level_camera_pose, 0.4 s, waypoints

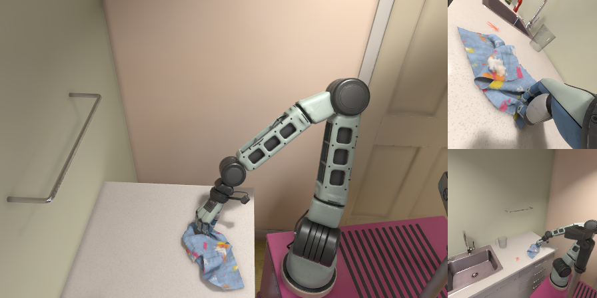R -35 1072 788, -1 100 -2, -72 -3 -69, 0, tips 15 43 99, 17 53 105, 4 46 103, -10 46 102, -23 47 92. Camera 1900, 1 67 74, 100 -1 0
R491768447499600498428497431000t500500500i500500500m500500500r500500500l500500500

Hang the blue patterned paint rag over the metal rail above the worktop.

R491765447498600497429497430000t501514492i499480492m500494498r500499500l500499500
